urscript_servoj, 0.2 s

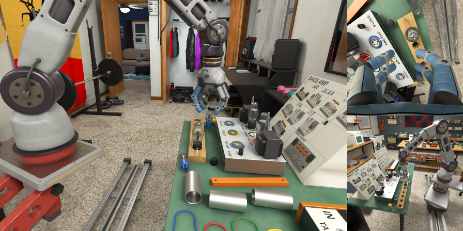R joints 48 25 106 0 48 -136, 650 -395 168, 2 -2 -100, 4 100 -2, 43, tips 18 -29 146, 18 30 146, -18 30 146, -18 -30 147. Torso joints 385. Camera -29 -609 391, 83 44 -34, 47 -88 1
servoj([0.8355, 0.4328, 1.8467, 0.0065, 0.8309, -2.3673])
rq_move(167)
set_thumb([0.018, -0.029, 0.146])
set_index([0.018, 0.030, 0.146])
set_middle([-0.018, 0.030, 0.146])
set_ring([-0.018, -0.030, 0.147])
set_torso([0.385])

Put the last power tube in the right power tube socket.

servoj([0.8444, 0.4056, 1.9076, 0.0093, 0.8102, -2.5484])
set_thumb([0.018, -0.030, 0.146])
